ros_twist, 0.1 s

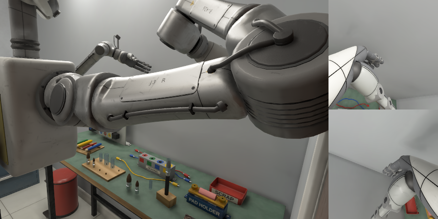R 457 -438 581, 98 8 -21, -1 -91 -43, 104, tips 9 -10 133, 25 112 135, 7 113 135, -11 113 131. L 674 122 576, 2 -97 -24, -94 -10 33, 104, tips 9 10 133, 25 -112 135, 7 -113 135, -11 -113 131. Base. Camera -172 -627 567, 80 56 -22, 58 -81 6

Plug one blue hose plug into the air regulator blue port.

right_twist: {linear: {x: 0.009, y: 0.110, z: -0.127}, angular: {x: 0.61, y: 0.33, z: 0.38}}
right_gripper: {position: 0.104}
right_thumb: {thumb_x: 0.000, thumb_y: 0.000, thumb_z: 0.000}
right_index: {index_x: 0.000, index_y: 0.000, index_z: 0.000}
right_middle: {middle_x: 0.000, middle_y: 0.000, middle_z: 0.000}
right_ring: {ring_x: 0.000, ring_y: 0.000, ring_z: 0.000}
left_twist: {linear: {x: 0.000, y: 0.000, z: 0.000}, angular: {x: 0.00, y: 0.00, z: 0.00}}
left_gripper: {position: 0.104}
left_thumb: {thumb_x: 0.000, thumb_y: 0.000, thumb_z: 0.000}
left_index: {index_x: 0.000, index_y: 0.000, index_z: 0.000}
left_middle: {middle_x: 0.000, middle_y: 0.000, middle_z: 0.000}
left_ring: {ring_x: 0.000, ring_y: 0.000, ring_z: 0.000}
cmd_vel: {linear: {x: 0.000, y: 0.000}, angular: {z: 0.00}}
